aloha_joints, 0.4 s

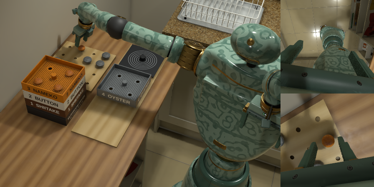R joints 124 65 98 56 -93 -67 -12, 73 -851 72, 1 -26 -97, -100 -4 0, 50. L joints 138 42 -81 114 -97 136 -149, 308 162 377, 0 0 -100, 0 -100 0, 110. Torso joints 332. Base. Camera 1183 330 1327, -57 -41 -71, -62 78 5
[2.410, 0.724, -1.415, 1.994, -1.685, 2.381, -2.596, 1.00, 2.171, 1.126, 1.718, 0.984, -1.621, -1.168, -0.216, 0.45, 0.332, 0.000, 0.000, 0.000]

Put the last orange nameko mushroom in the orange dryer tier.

[2.410, 0.723, -1.416, 1.994, -1.685, 2.382, -2.596, 1.00, 2.144, 1.139, 1.753, 0.969, -1.631, -1.151, -0.211, 0.45, 0.332, 0.000, 0.000, 0.000]
